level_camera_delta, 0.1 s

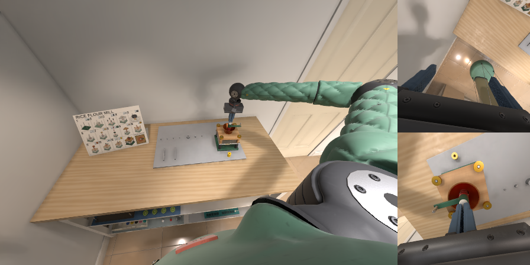R 215 566 686, 0 100 0, -100 0 1, 3. L -732 180 148, 0 100 0, 90 0 44, 110. Base. Head -26 45. Camera 813, 0 71 71, 100 0 0

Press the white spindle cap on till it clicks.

R501500499500500500497 L500500500500500500500 B500500500
